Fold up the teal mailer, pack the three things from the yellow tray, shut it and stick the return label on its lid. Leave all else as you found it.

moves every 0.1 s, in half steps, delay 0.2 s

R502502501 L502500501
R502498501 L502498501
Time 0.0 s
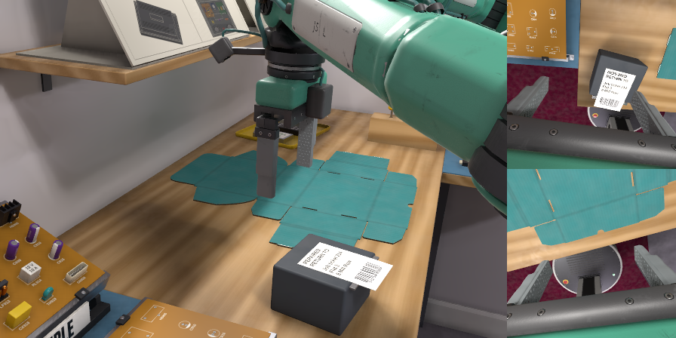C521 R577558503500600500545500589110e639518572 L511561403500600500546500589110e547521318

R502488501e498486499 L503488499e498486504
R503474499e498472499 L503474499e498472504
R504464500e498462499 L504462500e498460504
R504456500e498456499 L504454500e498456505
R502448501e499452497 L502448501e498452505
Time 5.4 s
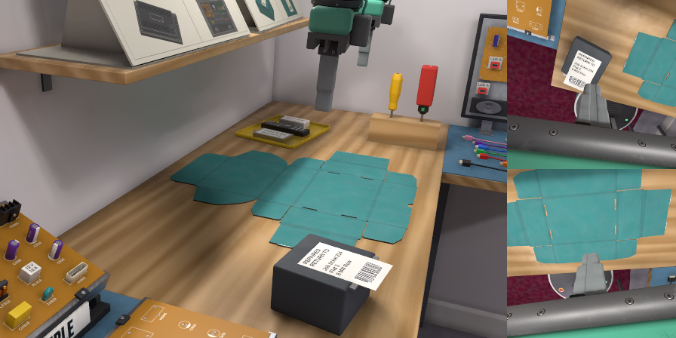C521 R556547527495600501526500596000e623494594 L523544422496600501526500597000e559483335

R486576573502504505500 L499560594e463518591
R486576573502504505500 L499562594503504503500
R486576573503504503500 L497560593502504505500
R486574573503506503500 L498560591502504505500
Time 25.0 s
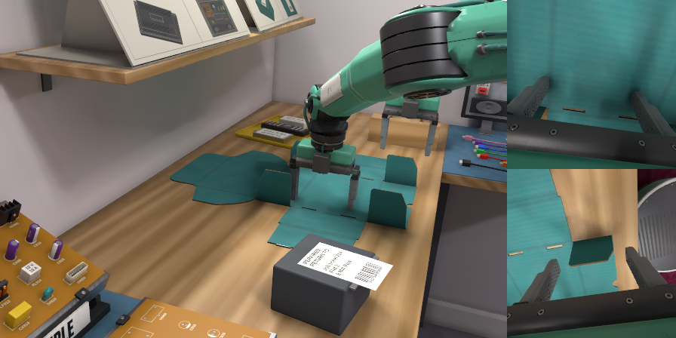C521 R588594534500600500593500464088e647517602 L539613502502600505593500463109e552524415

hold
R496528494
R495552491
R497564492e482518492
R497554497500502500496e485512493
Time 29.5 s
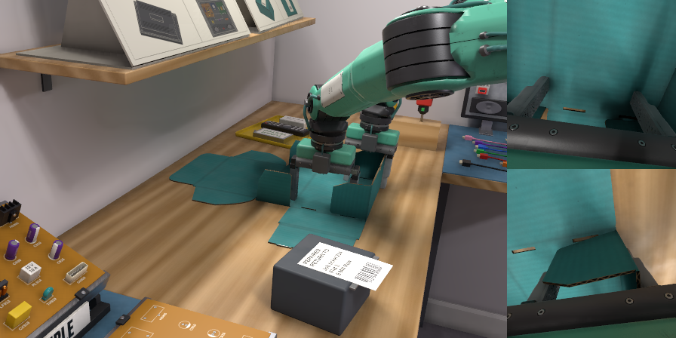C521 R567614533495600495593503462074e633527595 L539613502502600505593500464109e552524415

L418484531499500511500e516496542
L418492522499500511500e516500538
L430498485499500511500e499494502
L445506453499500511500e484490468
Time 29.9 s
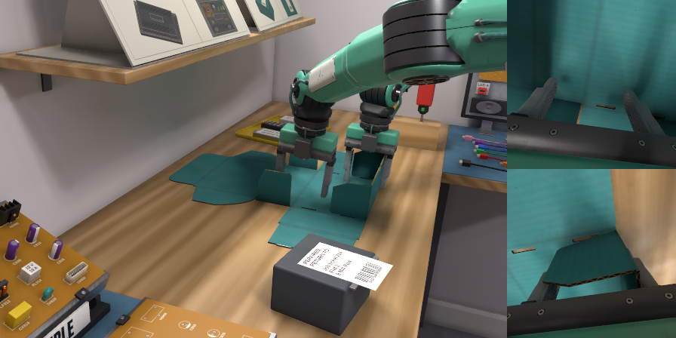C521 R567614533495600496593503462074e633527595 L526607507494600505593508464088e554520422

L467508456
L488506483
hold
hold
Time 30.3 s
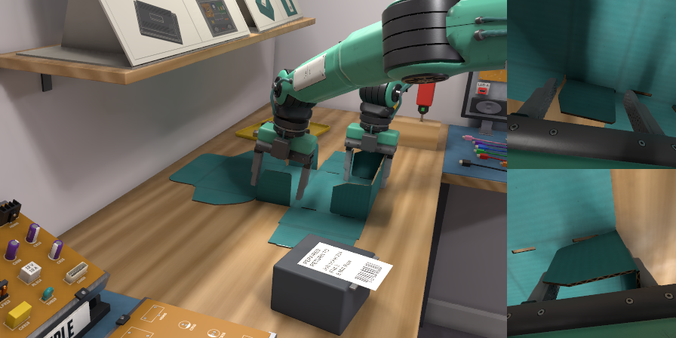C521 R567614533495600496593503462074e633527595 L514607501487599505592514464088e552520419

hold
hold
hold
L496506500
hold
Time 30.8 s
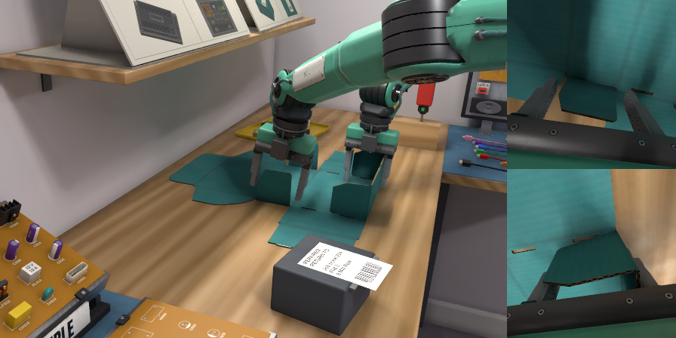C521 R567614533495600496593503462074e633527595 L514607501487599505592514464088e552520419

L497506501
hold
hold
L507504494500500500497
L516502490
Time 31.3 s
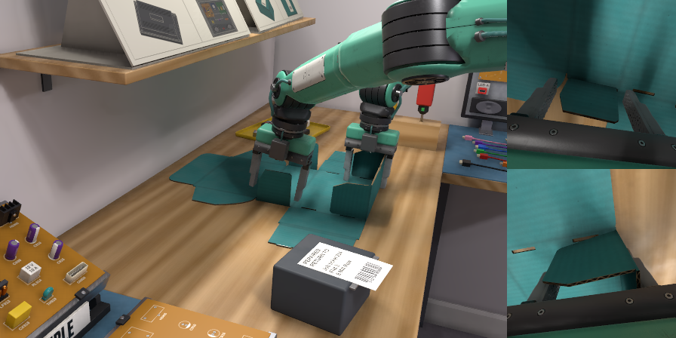C521 R567614533495600496593503462074e633527595 L514607502487599505592514464088e553520419

L518490489
L520480489
L527472490498500495500
L534468489496500489497
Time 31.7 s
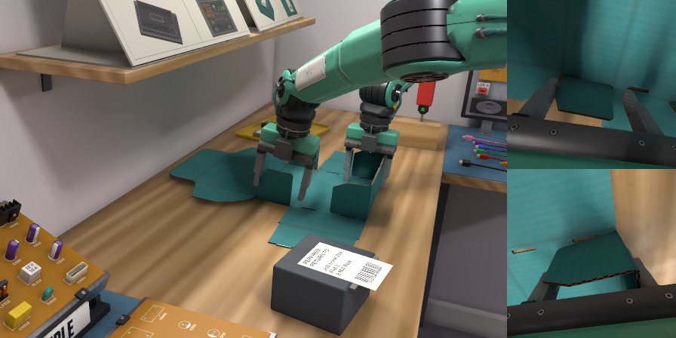C521 R567614533495600496593503462074e633527595 L516606500487599505592515464086e551518416

L540468485493500486500
L548472482492500483490e492474483
L551480479494500484500e491478485
L553490480494500484500
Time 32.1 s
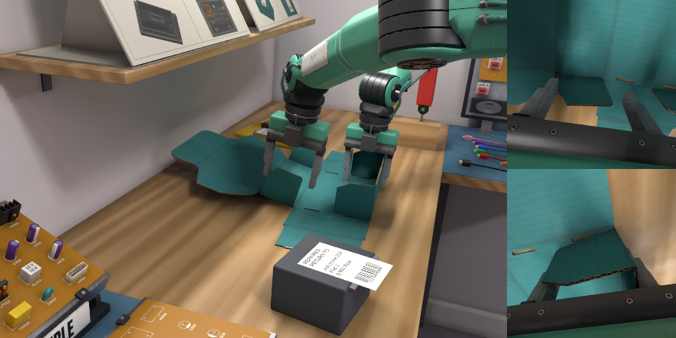C521 R567614533495600496593503463075e633527595 L521599498491599503593510464086e549513412

L556500479
L560512479
L556524479
L546530481
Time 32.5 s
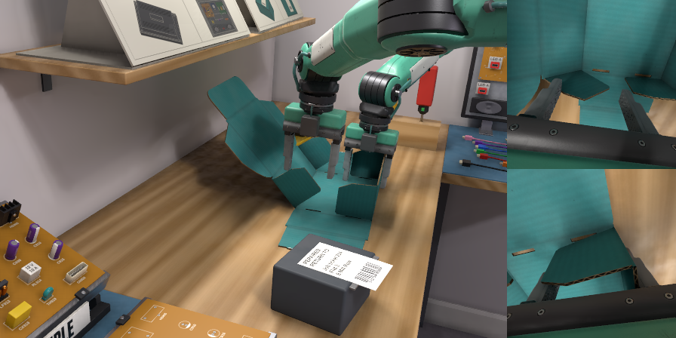C521 R567614533495600496593503463075e633527595 L531593494497600501593503464077e547509408

L527530488
L511530496
L504534502e503512512
L504540506
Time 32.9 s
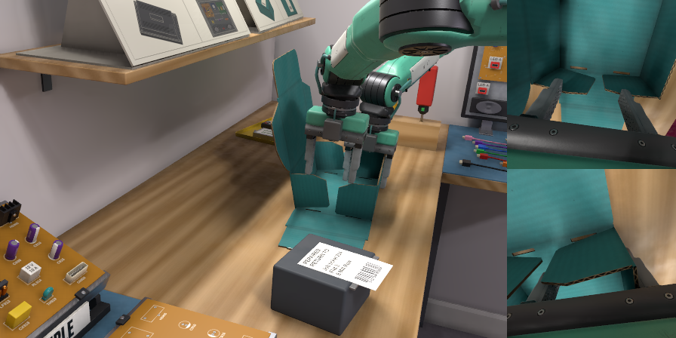C521 R567614533495600496593503463075e633527595 L540594491497600501593503464075e547509405

hold
hold
hold
L497538497498500490497
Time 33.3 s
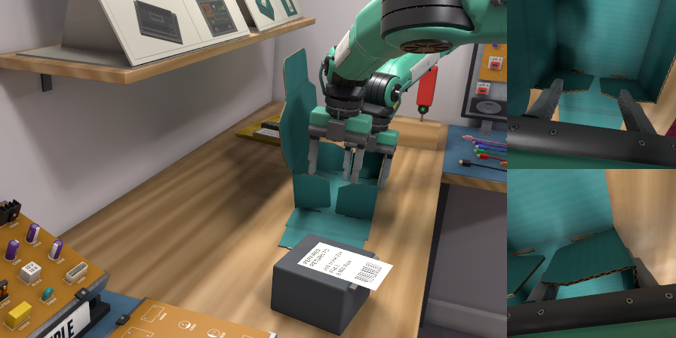C521 R567614533495600496593503463075e632527595 L541595493496600501593504464074e547508406

L498538495498500490494
L499536493
R503530499 L499534493
R503508499 L499534493
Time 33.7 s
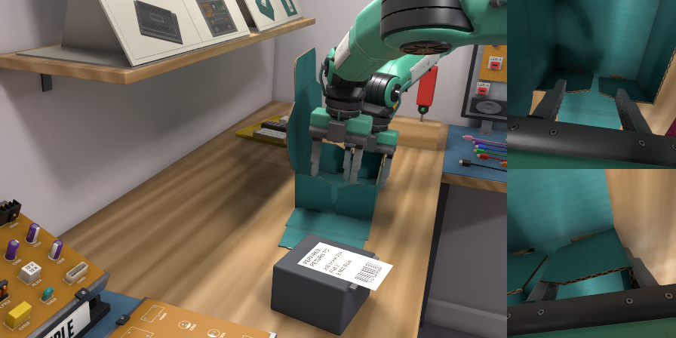C521 R567614533495600496593503463075e633528595 L542595493497600501593503464066e547509406

R503478499 L499534493
R501438498
R498406499 L499534493498500495497
R501406503
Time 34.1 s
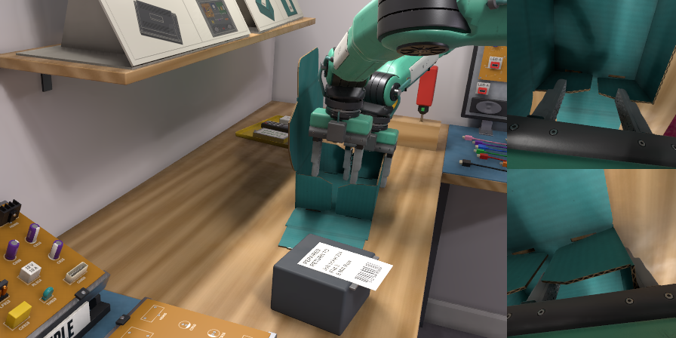C521 R567613533496600495593502463075e633527595 L542595493498600501593502464066e547509406

R501422512498498499500
R505452533500484500500 L497532492500500496503
R508480554501464498460
R509502568503448499460
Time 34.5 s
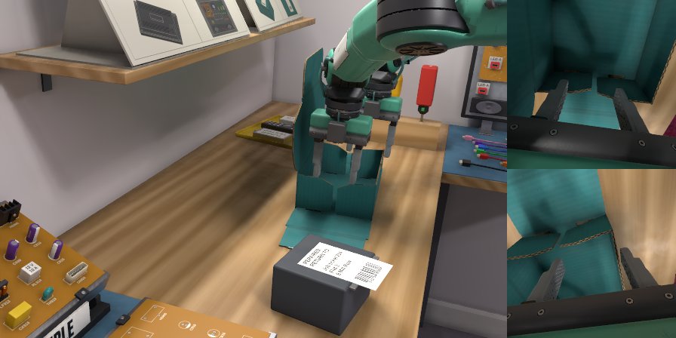C521 R567594534497600494593501463075e636519598 L542596493498600500593502464061e547509406

R508512574503438499460e537480515
R510516575502434501460e534478513
R509516572504434502468
R511518573504432502500
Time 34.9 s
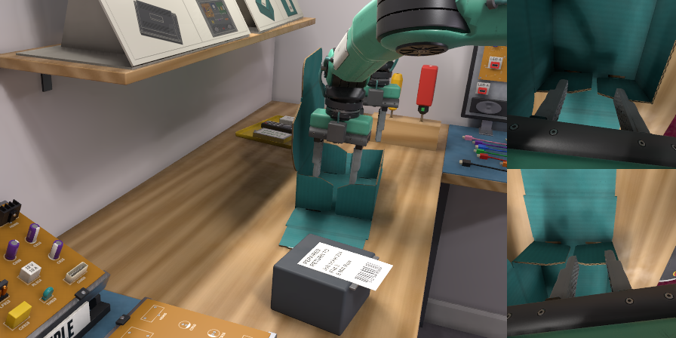C521 R569592548499600494600501496032e644515602 L542596493498600501593502464062e547509406

R509516572504432500500
R509516572503434499500
R509516572502434501500
R511516573504432502500
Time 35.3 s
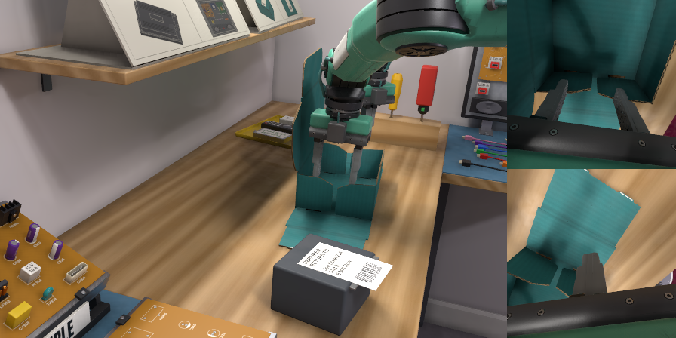C521 R572595563500600496590502544000e651512604 L542596493498600501593502464062e547509406

R511518571504432502500
R508530565504432500500
R509544557504436500500
R507558543502456501500
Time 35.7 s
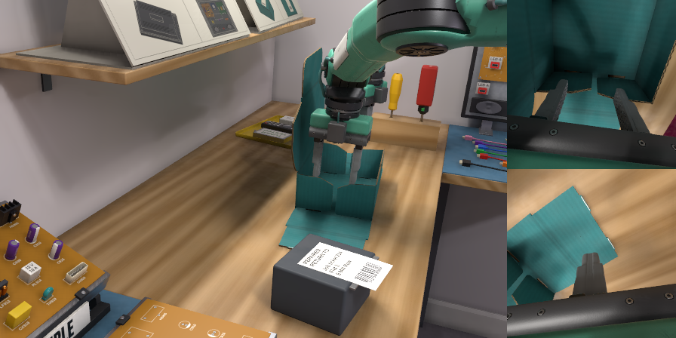C521 R574598579500600498559502580000e657511605 L542596493498600501593502464062e547509405

R508566530500480500500e493512497
R505558513e486510496
R501540503502498501500
R499526497
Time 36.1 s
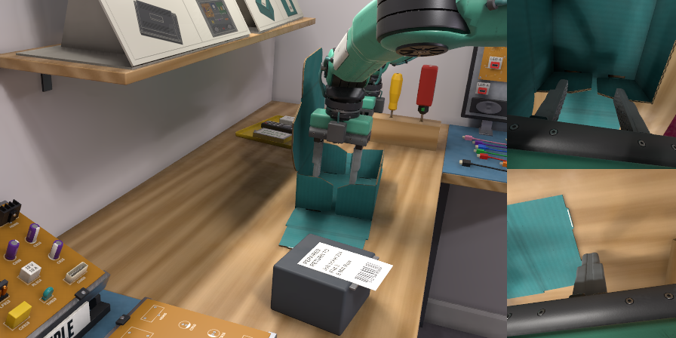C521 R575609589500600499531501595000e657514605 L542596493498600501593502464062e547509405

R498518499
R498510499
hold
hold
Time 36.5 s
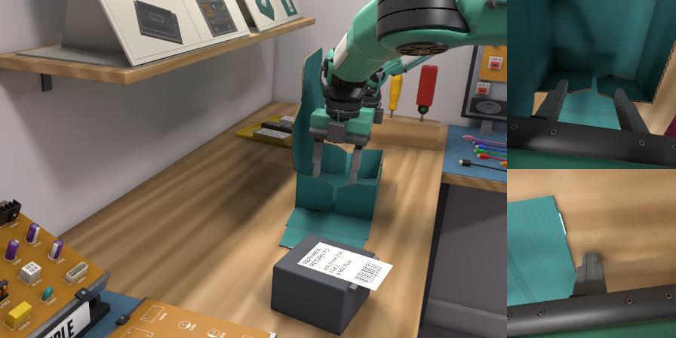C521 R576614589500600500530500595000e655515604 L542596493498600501593502464062e547509406

R490506482
R485502467
R484498468
R491492485
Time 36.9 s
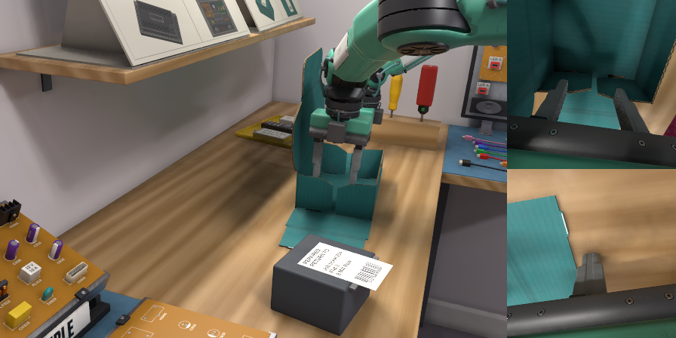C521 R575614587500600500530500595000e655515604 L542596493498600501593502464062e547509406

R494478489
R493466486
R490460478
R488458473
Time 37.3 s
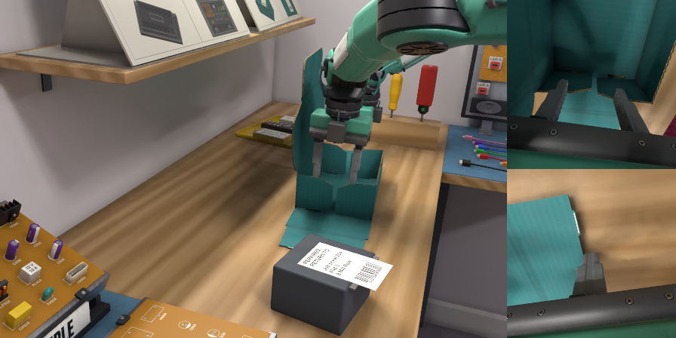C521 R574611585500600501530499595000e654515604 L542596493498600500593502464061e547509406

R487462470
R486468467
R485476465492500503500
R486486463482500505500
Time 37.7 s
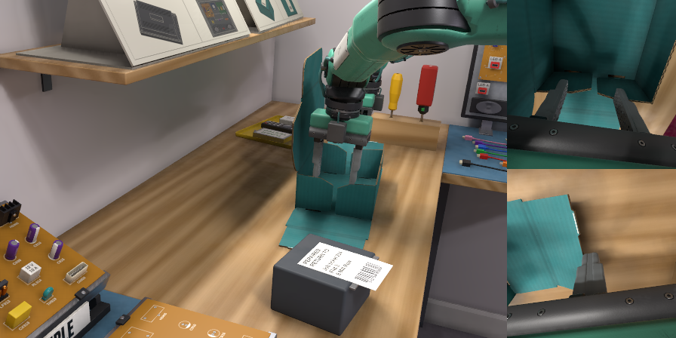C521 R573603582500600501530499595000e655513605 L542596493498600500593502464061e547509406

R489510466466500511500
R489526471454500514500
R490490473458500514500
R486444463469500510500
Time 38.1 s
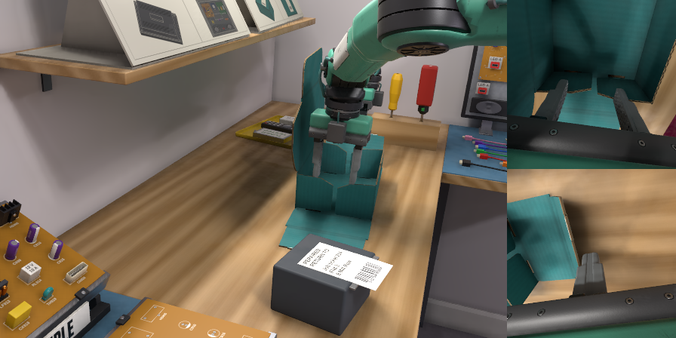C521 R571601576496599485529515594000e656512605 L542596493498600501593502464061e547509406

R480428438474500508500
R474436418477500507500e491488500
R468456406
R468472402
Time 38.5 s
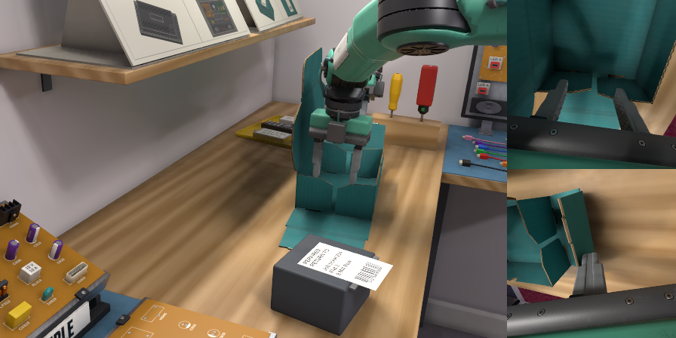C521 R568591566489592463527538588000e660512605 L542596492498600501593502464061e547509405

R469492404
R472504417
R483508450
R493506481
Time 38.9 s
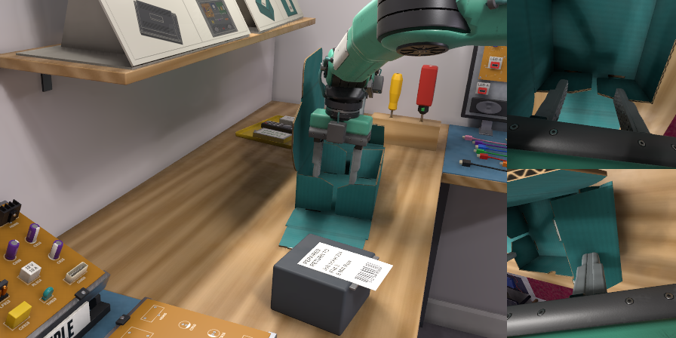C521 R562585547488591460527542587000e652512604 L542596493498600501593502464061e547509406

hold
hold
R494512493500500500528
R492520490499500502540
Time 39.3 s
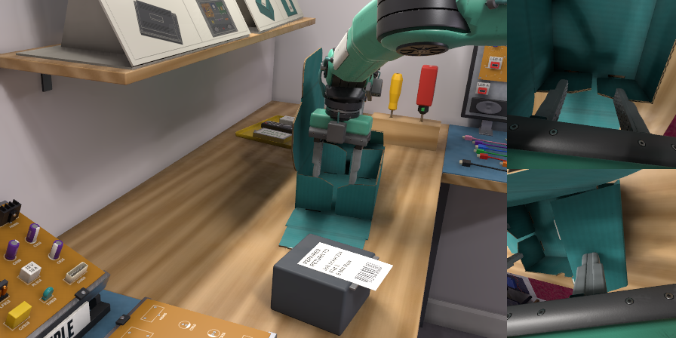C521 R560586542488591460527542587000e648514603 L542596493498600500593502464061e547509406

R497526501500500500540
R505528518500500500540
R507528523500500500539
R505528518500500500514
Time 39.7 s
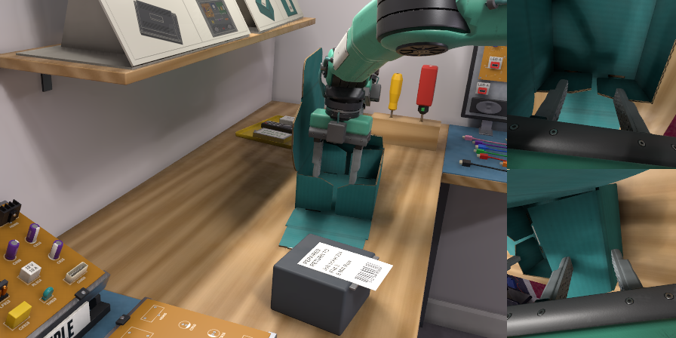C521 R560589542487591460527542587062e647515603 L542596493498600501593502464061e547509406

R499524502
R496522489501500498484e488502497
R494518480503500499500e480500495
R493514477505500498488
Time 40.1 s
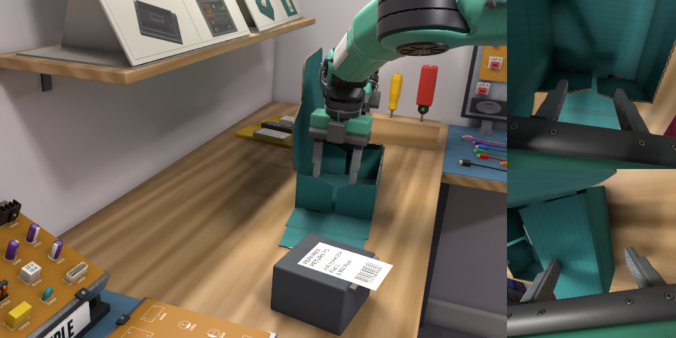C521 R561594545487590459526543586077e649516603 L542596493498600501593502464061e547509406

R491514476508500497500
R492514479510500498500
R493518486512500497500
R497522492518500495500
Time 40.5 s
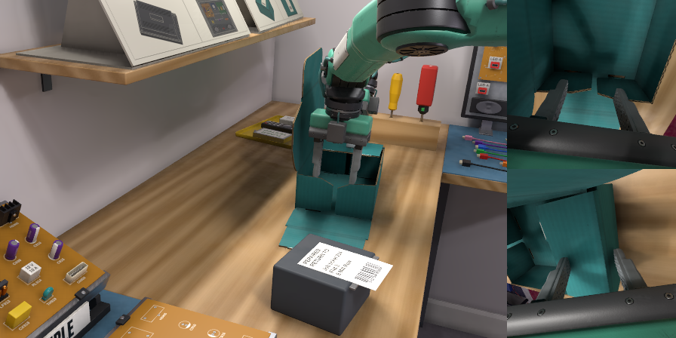C521 R559596540488592463527539588058e644517602 L542596493498600501593502464061e547509406

R495528496523500497500
R493530497527500504493
R488530501528502511500
R484532501528502520490
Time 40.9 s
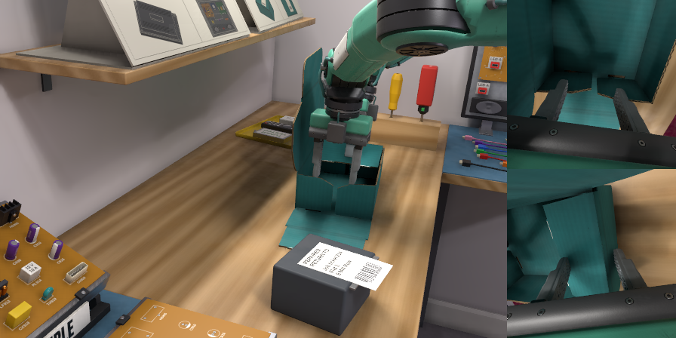C521 R558600539490596475528526592058e639518600 L542596493498600501593502464061e547509406

R482534505529502524500
R481532502527502528491
R482526505525504527500
R485522504522504528490
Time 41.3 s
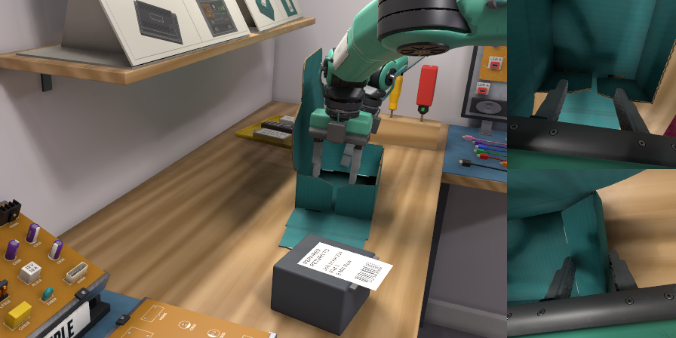C521 R556605542477597498527508596039e635519598 L542596492498600500593502464061e547509406

R488514508514504522490
R492512507504502515490
R497514512501502507490
R499514511501500503490
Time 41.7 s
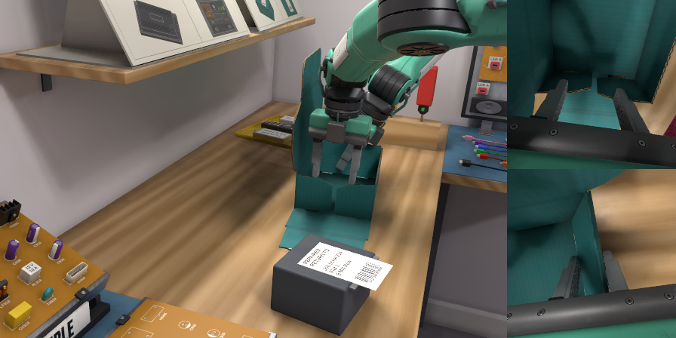C521 R554608544461591512529500596027e635523597 L542596492498600500593502464062e547509406

R500512509502500501490
R498510505502502501491
R498508504500502500492
hold
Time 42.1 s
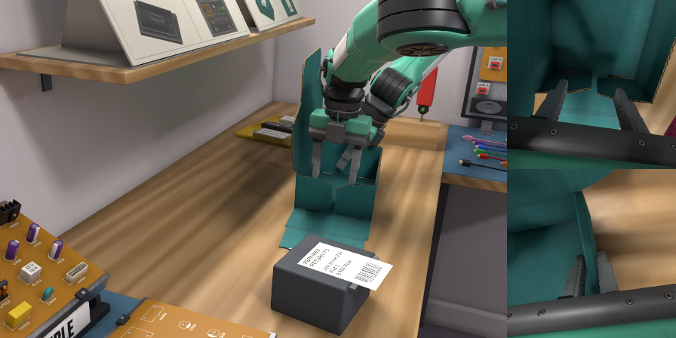C521 R554609545459591512529500596015e637523598 L542596492498600500593502464062e547509406

hold
hold
R498514499503502499496
R498524499
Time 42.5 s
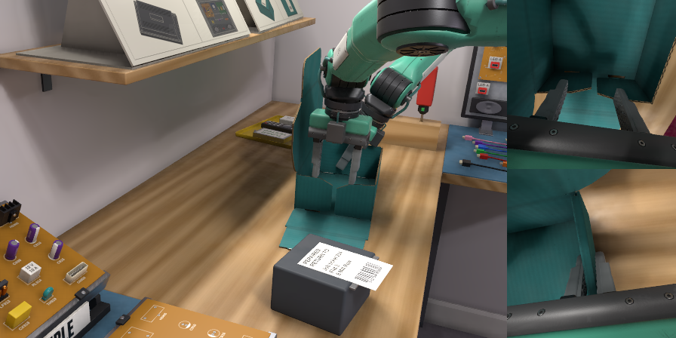C521 R555609545459591511529501596011e638523598 L542596492498600500593502464062e547509406

R498532499
R498540499
R498544499
R499548497
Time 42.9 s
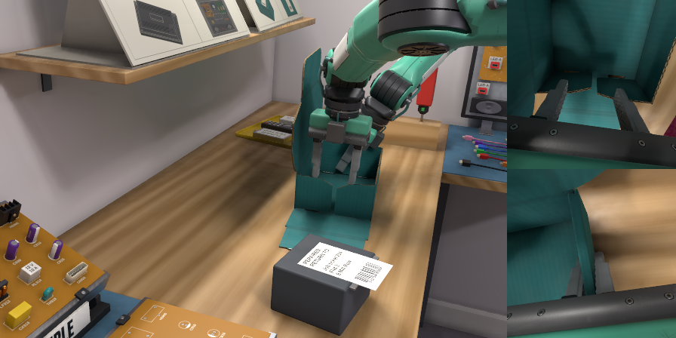C521 R554610546459590512529501596010e638524598 L542596492498600500593502464062e547509406

R499546497e488512492
hold
R496540498
hold
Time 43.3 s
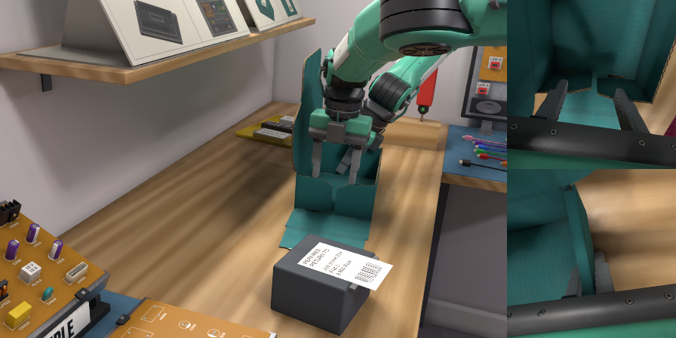C521 R555612546461591512529500596010e637524597 L542596492498600500593502464062e547509406

hold
L500506491
L499482484498498495500
L494476469500482496500
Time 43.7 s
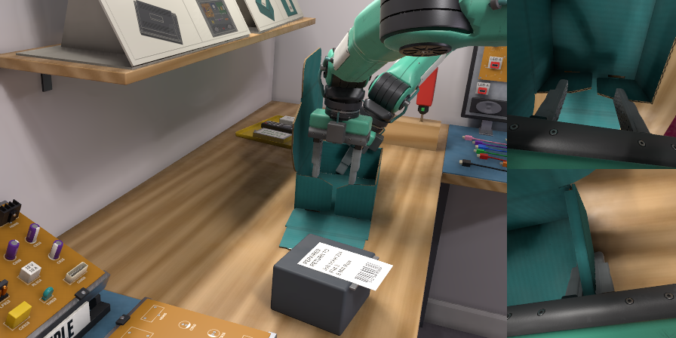C521 R555612546461591511529500596010e636523597 L542596492498600500593502464062e547509406

L489480453501464498460
L486498439500448500460e491482443
L485510436500440500460e493484448
L485518436500434500472
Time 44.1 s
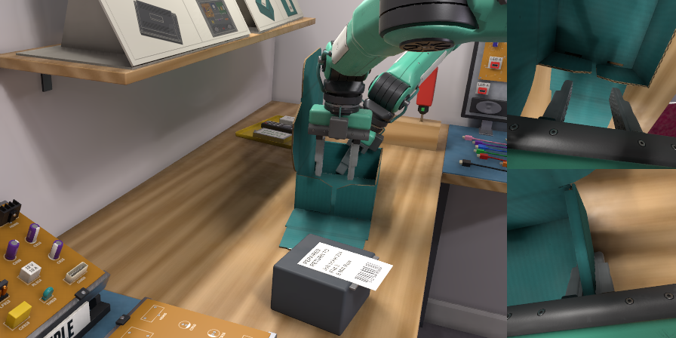C521 R555612546461591511529500596009e636523597 L541591485500600500598500481039e545507399

L487518437501434498500
L487518437499434497500
L485518436498432499500
L485518436500434500500e502498448
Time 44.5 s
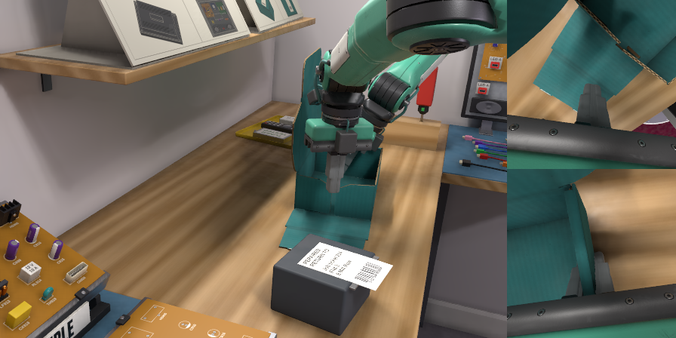C521 R555612546461591511529500596009e636523598 L538594471500600500596500528000e544505387

L485518436500434500500e503494444
L486518439500434500500e505496445
L486522439498434499500
L487534446499434497500
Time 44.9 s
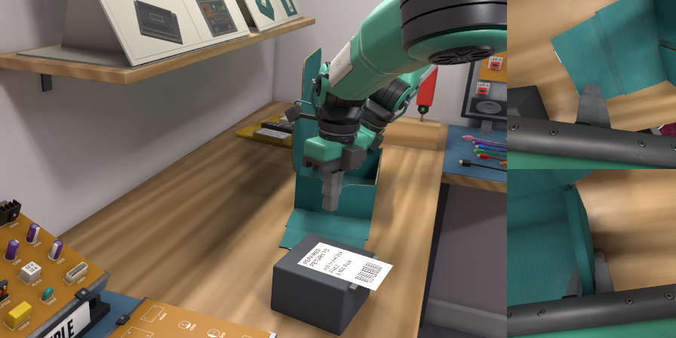C521 R555612546461591511529500596009e636523598 L535597458499600500572500570000e545506375

L488548455501436498500
L491560467500458500500
L493562477500482500500e504526495
L495552487500494500500
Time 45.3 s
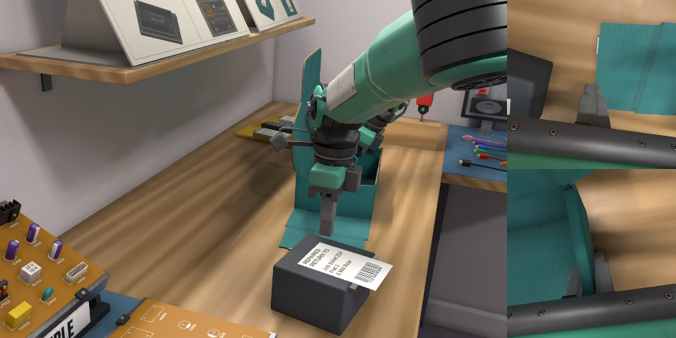C521 R555612546461592511529500596009e637523598 L533604447500600500533500594000e546510366

L497538497
L500528500
L499522502
hold
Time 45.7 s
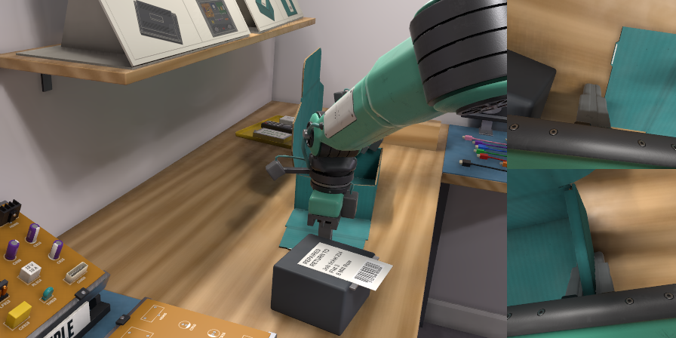C521 R555612546461592511529500596009e636523598 L532613445500600500529500596000e547515365

hold
L501508516
L505506528500498500500
L505502528
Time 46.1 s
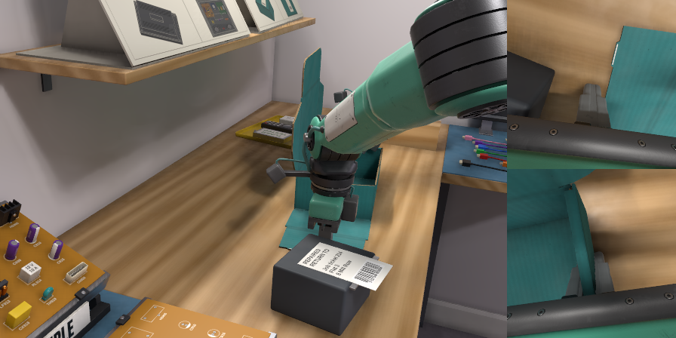C521 R555612546461592511529500596009e636523597 L532614445500600500529500596000e547516366

L502496514
L502482514
L503468517
L504458524e495472506
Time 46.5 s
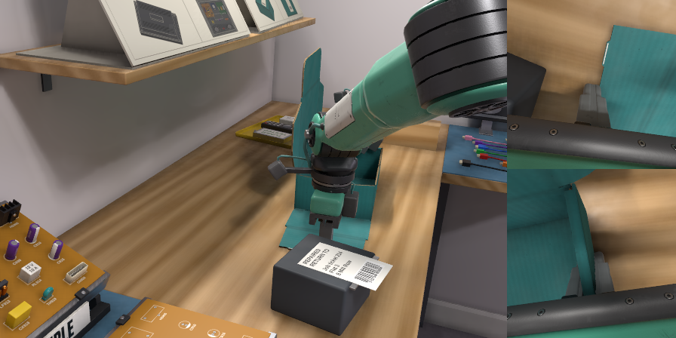C521 R555612546461592511529500596009e636523598 L533614448499600499528501596000e547516368

L506456529e494468508
L507460532
L507468532
L508476536508500497500
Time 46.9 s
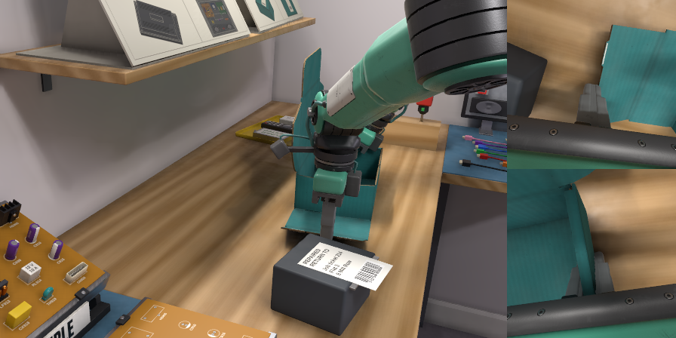C521 R555612546461592511529500596009e636523597 L534605450499600499528502596000e546511369

L509488537516500494500
L508512535533500491500
L507528527548500487500
L505490527545500488500e518526438
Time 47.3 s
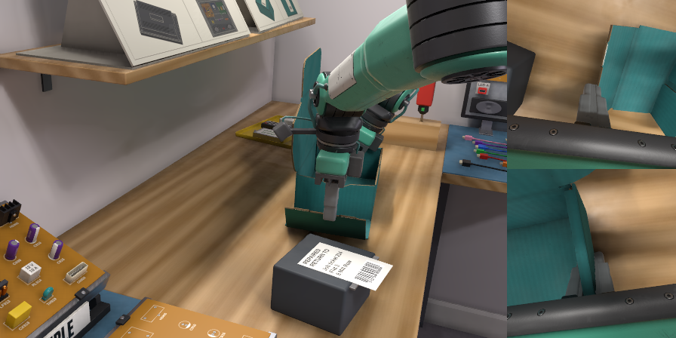C521 R555612546461592511529500596009e636523597 L535599457502600506528494596000e546509370

L509446537533500491500e508494464
L516428562525500494500e498486499
L522438581520500494500e494496523
L527454596515500496500e487494551
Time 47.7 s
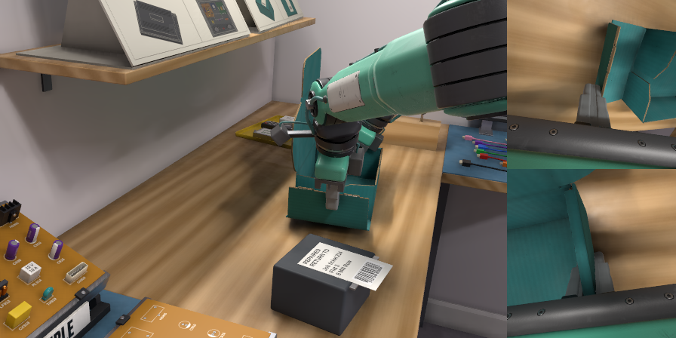C521 R555612546461592511529500596009e637523598 L537594464509594533526466590000e548514360

L527474600e485496577
L527494596e487498586
L523506583
L513510548
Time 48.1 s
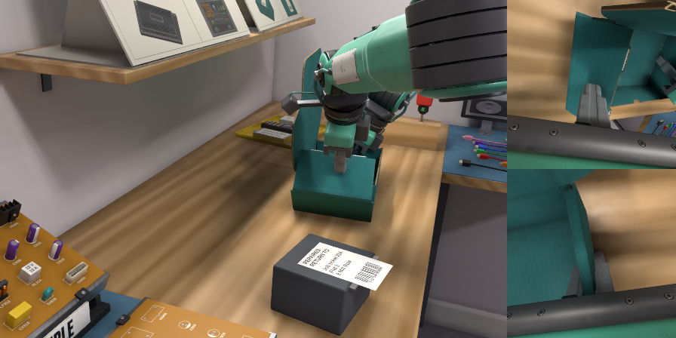C521 R555612546461592511529500596009e636523598 L543585483511591541525458587000e546514369

L504508515
hold
hold
L498512499498502499528
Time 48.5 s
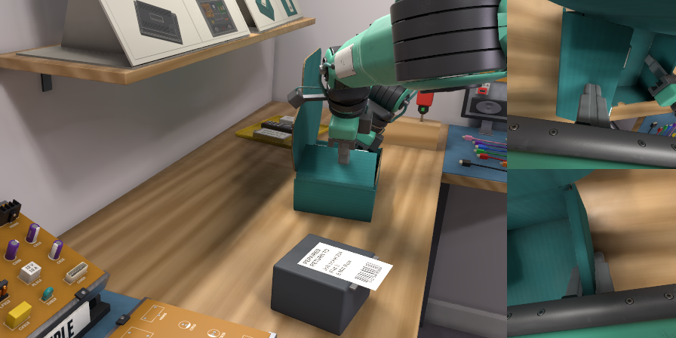C521 R555612546461592511529500596009e636523597 L546586492511591541525458587000e545514380

L498520499498502499540
L494528489500500500540
L491530476500500500540
L490530473500500500540
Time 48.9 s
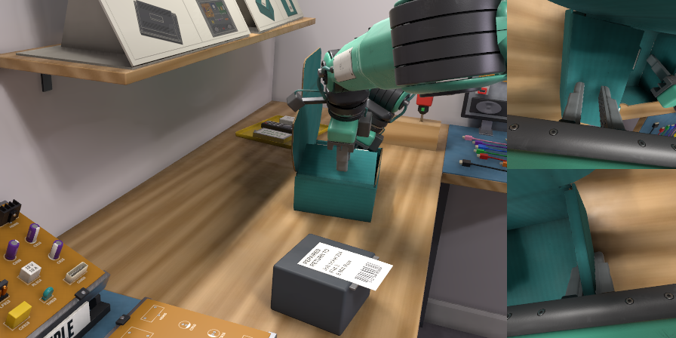C521 R555612546461592511529500596009e636523597 L546588492512591540526458587031e545515380

L493528481500500500526
L498526495
L500524509498500499484
L504520520496500500500
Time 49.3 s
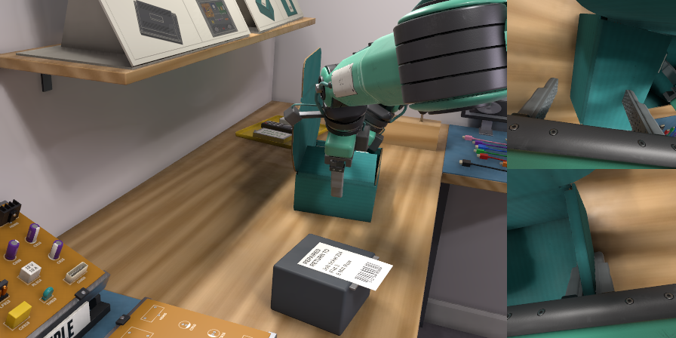C521 R555612546462592511529500596009e636523597 L544593487512590541526457587086e546518376

L505516522495500502485
L505514522493500501500e497490536
L504514520490500502500
L502518514488500503500
